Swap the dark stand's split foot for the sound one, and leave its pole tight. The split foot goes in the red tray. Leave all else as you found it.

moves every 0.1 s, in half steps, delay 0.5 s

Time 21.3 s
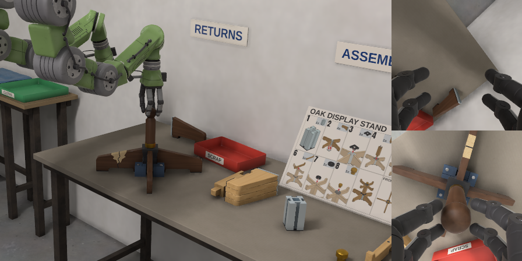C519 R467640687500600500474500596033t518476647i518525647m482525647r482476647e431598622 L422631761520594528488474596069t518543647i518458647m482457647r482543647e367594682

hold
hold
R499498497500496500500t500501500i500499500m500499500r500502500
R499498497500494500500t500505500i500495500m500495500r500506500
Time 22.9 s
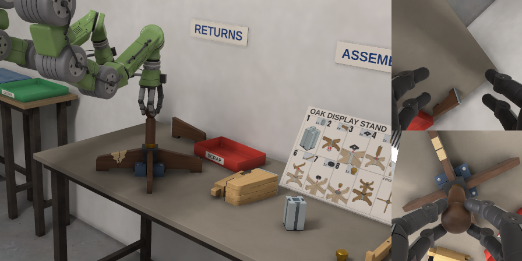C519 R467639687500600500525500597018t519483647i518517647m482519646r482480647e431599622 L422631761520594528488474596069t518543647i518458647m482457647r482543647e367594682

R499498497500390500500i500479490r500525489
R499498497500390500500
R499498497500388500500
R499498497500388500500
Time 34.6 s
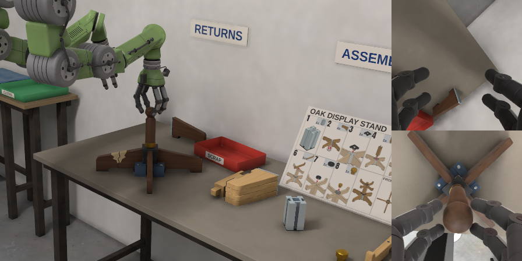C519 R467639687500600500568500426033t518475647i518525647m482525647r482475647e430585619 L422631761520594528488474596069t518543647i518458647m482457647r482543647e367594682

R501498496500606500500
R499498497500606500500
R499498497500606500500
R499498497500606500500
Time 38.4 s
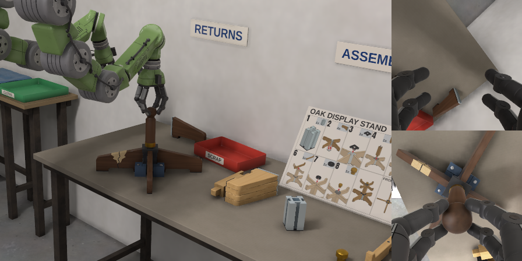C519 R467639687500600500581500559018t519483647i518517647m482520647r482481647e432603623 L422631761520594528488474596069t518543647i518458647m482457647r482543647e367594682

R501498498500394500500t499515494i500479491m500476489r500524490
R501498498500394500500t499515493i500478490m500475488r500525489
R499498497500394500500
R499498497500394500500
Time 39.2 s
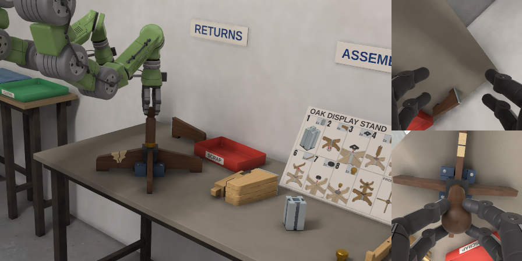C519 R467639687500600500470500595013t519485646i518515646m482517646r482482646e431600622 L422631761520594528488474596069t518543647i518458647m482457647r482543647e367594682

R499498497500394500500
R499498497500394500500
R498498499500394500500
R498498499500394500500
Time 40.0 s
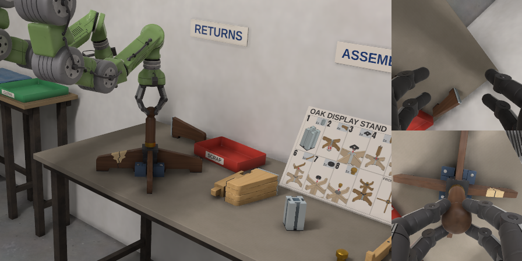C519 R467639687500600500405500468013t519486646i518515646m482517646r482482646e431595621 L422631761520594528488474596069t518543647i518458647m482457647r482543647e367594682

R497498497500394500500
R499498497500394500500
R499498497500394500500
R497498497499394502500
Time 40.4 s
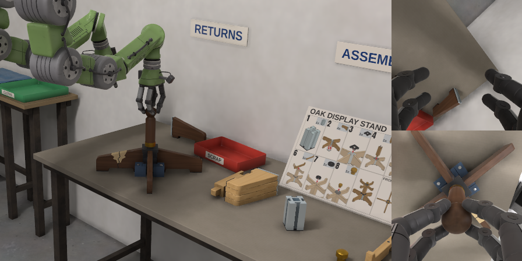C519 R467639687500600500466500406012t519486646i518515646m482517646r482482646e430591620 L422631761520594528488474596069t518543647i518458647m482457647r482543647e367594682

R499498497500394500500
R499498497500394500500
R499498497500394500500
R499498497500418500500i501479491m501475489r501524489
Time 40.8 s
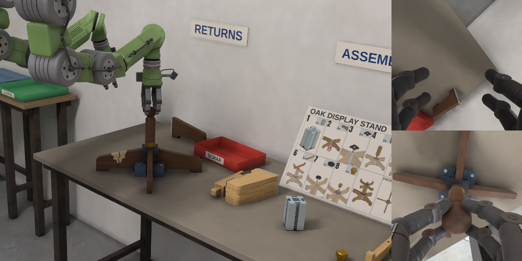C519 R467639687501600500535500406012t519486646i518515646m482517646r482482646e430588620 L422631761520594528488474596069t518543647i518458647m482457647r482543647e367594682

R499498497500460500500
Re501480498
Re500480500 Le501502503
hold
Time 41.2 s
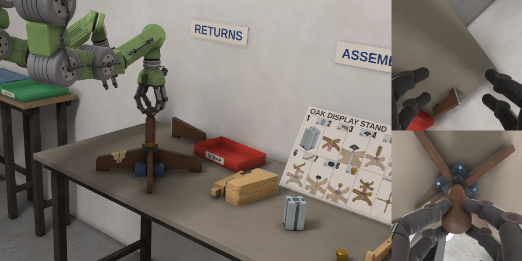C519 R467639687500600500591500459012t519486646i518515646m482517646r482482646e430585619 L422631761520594528488474596069t518543647i518458647m482457647r482543647e367594682

Ri501479491m501475489r501524489
Ri501479491m501475489r501524489
Rt499507497i501489496m501487495r501513495
R499498496500504500500t500501500i500499500m500499500r500501500
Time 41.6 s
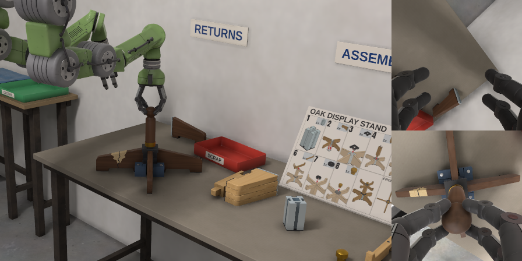C519 R467639687500600500600500496012t519486646i518515646m482517646r482482646e430582619 L422631761520594528488474596069t518543647i518458647m482457647r482543647e367594682

R499498496500506500500t500499500i500501500m500501500r500499500
R499500497500506500500t500499500i500501500m500501500r500499500
Rt500498500i500501500m500501500r500498500
R499500496500504500500t500497500i500502500m500502500r500497500
R499500496502528501500t500492500i500507500m500505499r500493500
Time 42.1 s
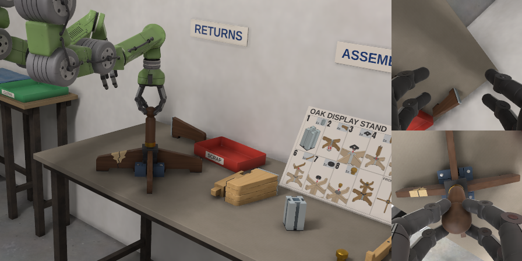C519 R467639687500600500600500495013t519485646i518515646m482518647r482482646e430580619 L422631761520594528488474596069t518543647i518458647m482457647r482543647e367595682

R499500497502570501500t499493500i500508500m500506499
R499498497500598500500i500508500m500504499r500497500
R499496497500604500500i500503500m500501500r500501500
R499498497500606500500r500501500
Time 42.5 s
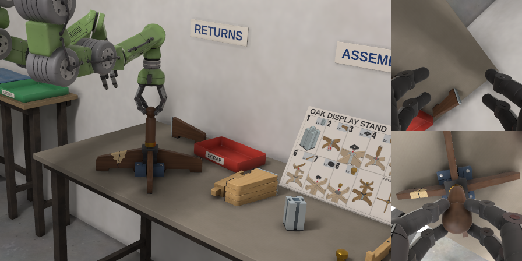C519 R467639687500600500600500492018t519483646i518518646m482521647r482480646e430581619 L422631761520594528488474596069t518543647i518458647m482457647r482543647e367595682

R499500496500606500500i500499500
R499498496500606500500m500499500
R499498497500606500500i500499500
R501498498500606500500
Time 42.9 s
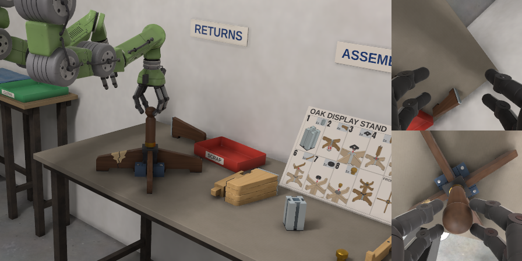C519 R467639687500600500586500449033t519476646i518525646m482526646r482474646e430583619 L422631761520594528488474596069t518543647i518457647m482457647r482543647e367595682

R501498498500606500500
R499500497500606500500
R499500496501606498500
R499498497501606498500
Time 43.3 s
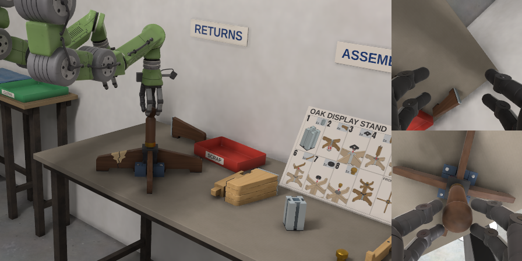C519 R467639687500600500524500403033t518476646i518525646m482525646r482475646e430587620 L422631761520594528488474596069t518543647i518458647m482457647r482543647e367595682

R499498497500606500500
R499498497500606500500
R501498496500606500500
R499500497502606501500
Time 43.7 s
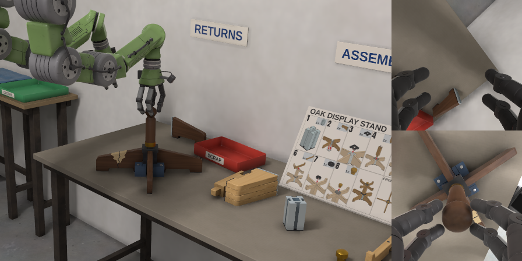C519 R467639687500600500447500415033t518476646i518525646m482525646r482475646e430590620 L422631761520594528488474596069t518543647i518458647m482457647r482543647e367595682

R499500497502606501500
R499498496500606500500
R499498496500606500500
R499498497500606500500
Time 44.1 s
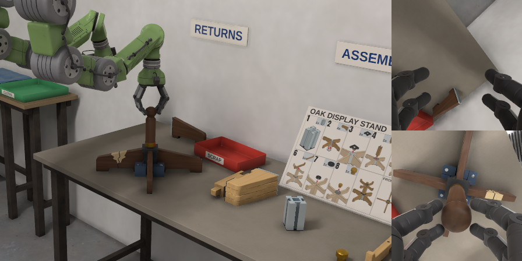C519 R467639687500600500401500489033t518476646i518525646m482525646r482475646e431594621 L422631761520594528488474596069t518543647i518457647m482457647r482543647e367595682

R499498497500606500500
R501498498500606500500
R499498497502606501500
R499498496502606501500
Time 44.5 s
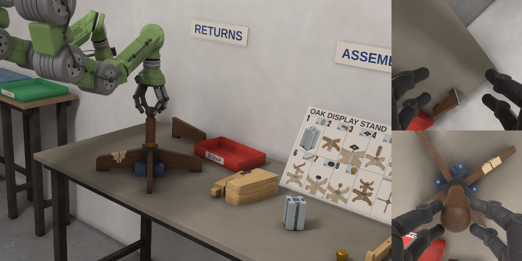C519 R467639687500600500417500556033t518476646i518525646m482525646r482475646e431597622 L422631761520594528488474596069t518543647i518457647m482457647r482543647e367595682

R499500496500604500500
R501498498500606500500
R499498497500606500500
R499498496500582500500
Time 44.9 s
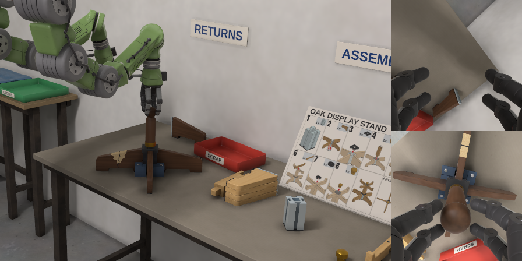C519 R467639687500600499482501598033t518476646i518525646m482525646r482475646e431599623 L422631761520594528488474596069t518543647i518457647m482457647r482543647e367595682

R499498496500538500500
R499498496500510500500
hold
Re499494496
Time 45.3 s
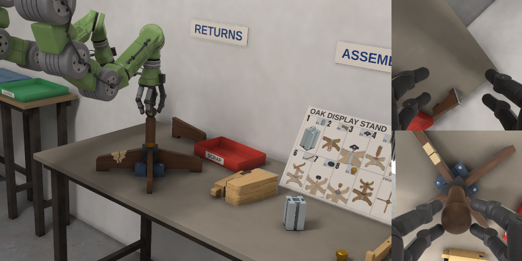C519 R467639687500600500558500581033t518476646i518525646m482525646r482475646e432602623 L422631761520594528488474596069t518543647i518458647m482457647r482543647e367595682

hold
hold
hold
R499498497502498501500t500504500i500496500m500496500r500505500
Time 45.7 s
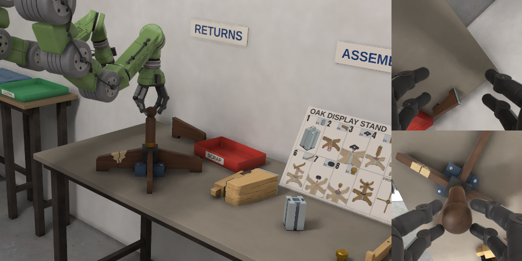C519 R467639687500600500584500554033t518476646i518525646m482525646r482475646e432602623 L422631761520594528488474596069t518543647i518458647m482457647r482543647e367595682

R499498497502496501500
R501498496500494500500t500504500i500496500m500496500
R501498496501494498500t500504500i500496500m500496500r500505500
R499498497501494498500t500504500i500496500m500495500r500505500
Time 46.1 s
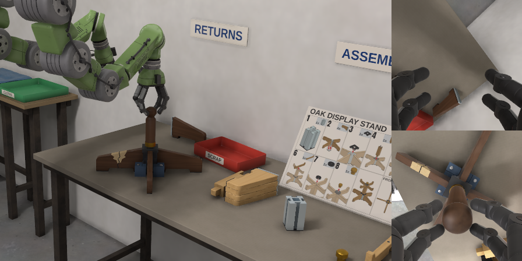C519 R467639687500600500584500554033t518476646i518525646m482525646r482475646e432602623 L422631761520594528488474596069t518543647i518457647m482457647r482543647e367595682

R499498497500494500500t500504500i500496500r500499500
R499498497500496500500t500498500i500496500m500501500r500499500
R499500497500488500500t500503499i500495499m500494498r500507498
R499500497500452500500t500509496i500488495m500485494r500518494
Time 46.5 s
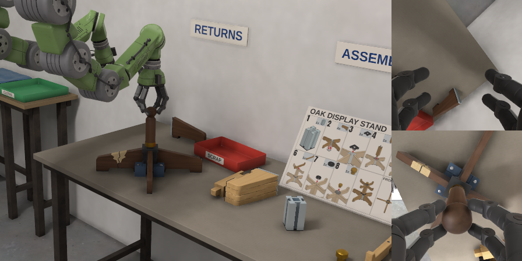C519 R467639687500600500582500557024t518480646i518520646m482521646r482480647e432602623 L422631761520594528488474596069t518543647i518457647m482457647r482543647e367595682

R499498496500416500500t500513496i500485494m500482493r500521492
R499498496500398500500t500511496
R499498497500394500500i500486495m500481493r500521492
R501498498500394500500t499510496i500484493m500479491r500523490
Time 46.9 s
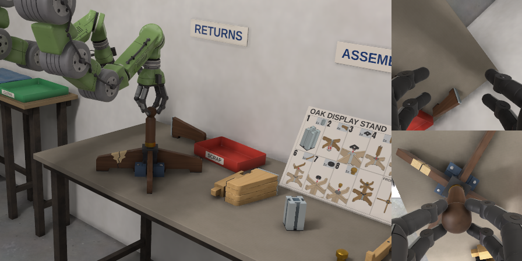C519 R467639687500600500580500561020t518481647i518518647m482520647r482479647e432602623 L422631761520594528488474596069t518543647i518458647m482457647r482543647e367595682

R501498498500394500500t499512495i500481492m500477490r500525489
R499498497500394500500i500480491m500477490r500526489
R499498497500394500500
R499498497500394500500
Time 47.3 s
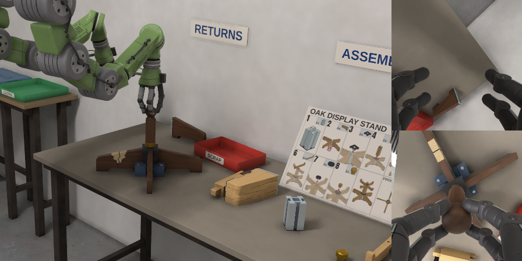C519 R467639687500600500520500598013t519486645i518515645m482518646r482482646e431600622 L422631761520594528488474596069t518543647i518458647m482457647r482543647e367595682

R499498497500394500500
R499498497500394500500
R499498497500394500500
R499498497500394500500
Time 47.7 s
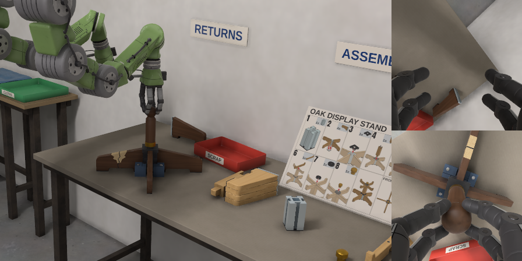C519 R467639687500600500443500582012t519486645i518514645m482517646r482482646e431598622 L422631761520594528488474596069t518543647i518458647m482457647r482543647e367595682

R499498497500394500500
R499500497500394500500
R499500497500394500500
R498498499500394500500
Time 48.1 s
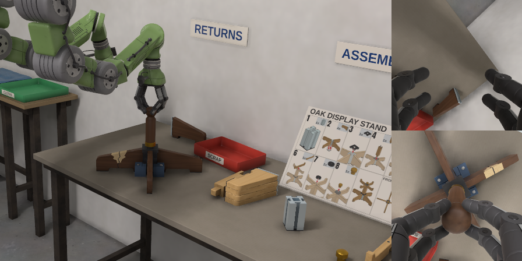C519 R467639687500600500404500527012t519486645i518514645m482517646r482483646e431596621 L422631761520594528488474596069t518543647i518458647m482457647r482543647e367595682

R499500497500394500500
R499500497500394500500
R499498497500394500500
R498498499500394500500
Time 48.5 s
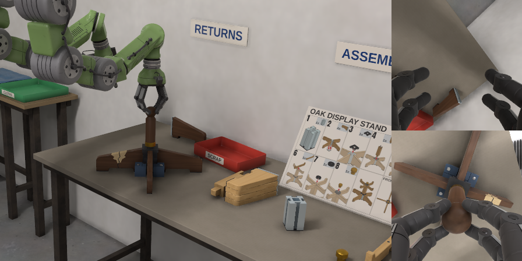C519 R467639687500600500414500449012t519486645i518514645m482517646r482483646e431593621 L422631761520594528488474596069t518543647i518457647m482457647r482543647e367595682

R499498497500394500500
R499498496500394500500
R499498496500394500500
R499498497500394500500i501481492m501477490r501524489
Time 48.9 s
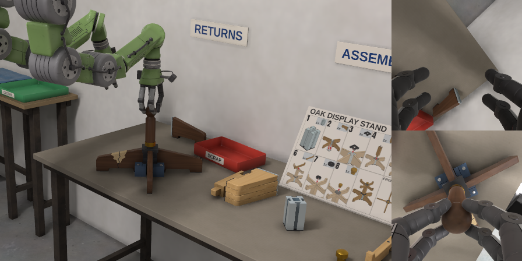C519 R467638687500600500476500403012t519486645i518514645m482517646r482483646e430590620 L422631761520594528488474596069t518543647i518457647m482457647r482543647e367595682

R499498497500394500500
R499498497500396500500i501481491m501477489r501525488
R499498497500402500500
R501494496500438500500
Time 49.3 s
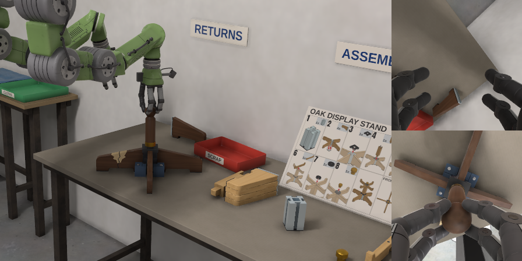C519 R467638687500600500553500415012t519486645i518514645m482517646r482483646e430587620 L422631761520594528488474596069t518543647i518457647m482457647r482543647e367595682

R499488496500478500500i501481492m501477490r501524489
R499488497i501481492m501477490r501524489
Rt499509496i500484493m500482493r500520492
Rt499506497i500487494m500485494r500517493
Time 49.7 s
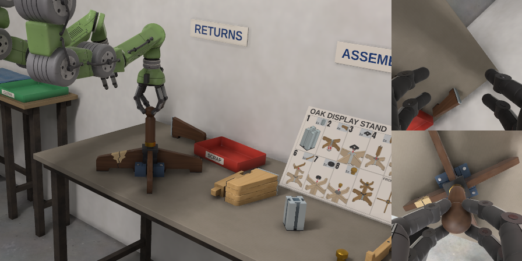C519 R467638687500600500599500486012t519486645i518514645m482517646r482483646e430582619 L422631761520594528488474596069t518543647i518458647m482457647r482543647e367595682

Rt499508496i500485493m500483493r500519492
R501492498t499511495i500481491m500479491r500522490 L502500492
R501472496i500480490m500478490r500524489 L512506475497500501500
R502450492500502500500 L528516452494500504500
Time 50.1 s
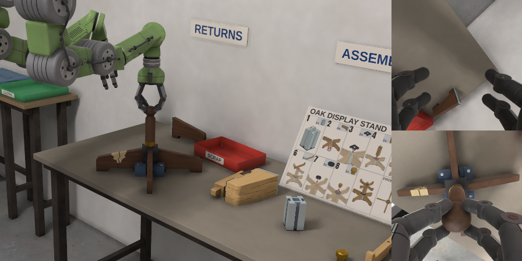C519 R467637687500600500600500496011t519487645i518514645m482516646r482483646e430581619 L422631761520594528488474596069t518543647i518457647m482457647r482543647e367595682

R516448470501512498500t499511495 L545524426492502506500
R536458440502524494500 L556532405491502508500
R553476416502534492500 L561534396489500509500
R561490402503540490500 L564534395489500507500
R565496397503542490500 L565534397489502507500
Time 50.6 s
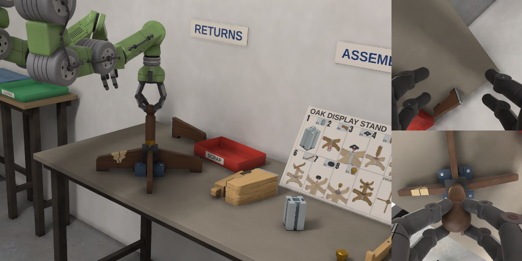C519 R467635687500600500600500496010t519487645i518514645m482516646r482483646e430580619 L423632759519594527489474596069t518543647i518457647m482457647r482543647e367595682

R564498399503544490500 L563536396487502508500
R564498399503544490500e500530454 L563536398487502508500e521498494
R564498399503544490500 L562538400487502506500
R564498399506544489500 L564536399487502506500
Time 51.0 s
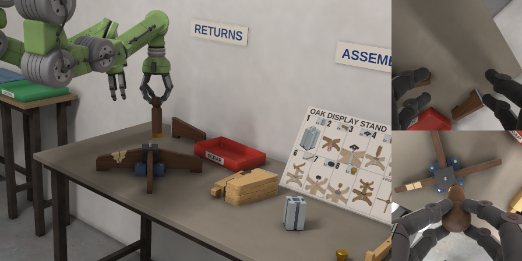C519 R474626676504600501598496480010t519487645i518514645m482516646r482483646e430578612 L434639740514597521490480598069t518543647i518457647m482457647r482543647e370597676

R565498397508544490500 L564536399487500506500
R565500397508544490500 L560538400487500506500
R564498399508542490500 L555542409488502505500
R562498400508542490500 L536554440493502502500
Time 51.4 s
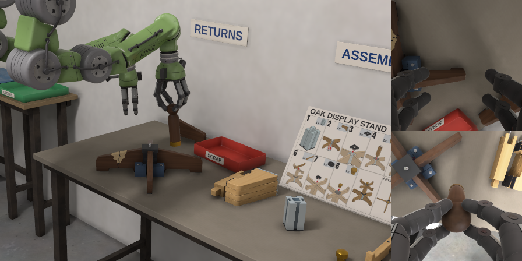C519 R490626652512599502584491446010t519487645i518514645m482516646r482483646e429585598 L450649715507599512493489599069t518543647i518457647m482457647r482543647e378597672

R562496400509542490500 L516562471496500501500
R561494402509542490500 L503560490
R561496404512542489500 L498550499
R560496406512540489500 L495530503
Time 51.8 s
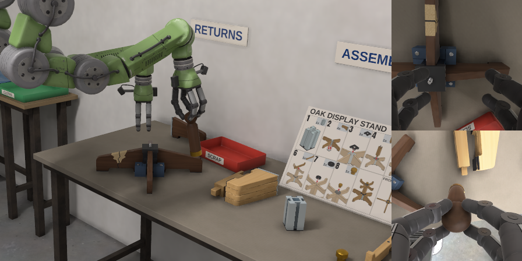C519 R503626633519598503564490424010t519487645i518514645m482516646r482483646e429588591 L462656695501600504493496600069t518543647i518457647m482457647r482543647e387597670

R556496411511536491500
R544496428509530492500
R529496449506522494500 L498498499
R512496475
